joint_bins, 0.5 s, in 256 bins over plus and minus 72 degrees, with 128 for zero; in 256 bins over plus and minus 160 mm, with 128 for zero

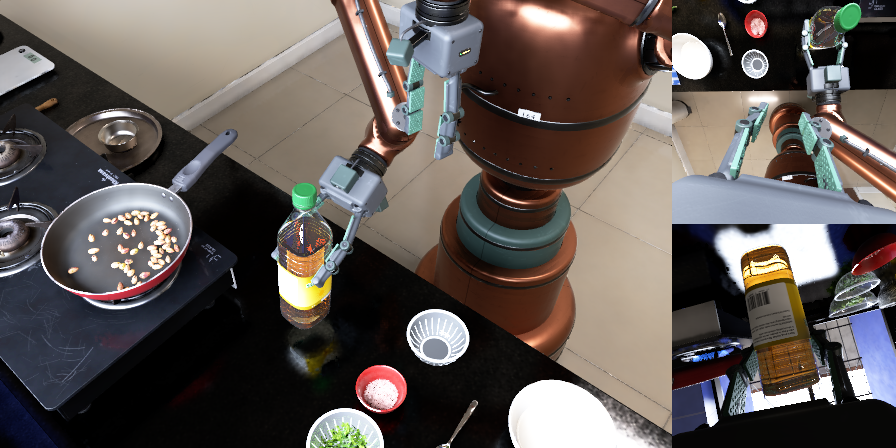R joints 125 34 -121 98 -140 54 -58, 761 -37 145, 90 4 -43, -4 100 0, 73. L joints 120 48 -72 86 119 -105 -127, 589 70 362, 1 0 -100, -27 -96 0, 56. Torso joints 341. Camera 1183 440 924, -49 -46 -74, -66 75 -3

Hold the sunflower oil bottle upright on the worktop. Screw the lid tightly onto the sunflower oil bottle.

126 127 128 127 126 129 130 130 128 128 128 128 128 128 128 104 128
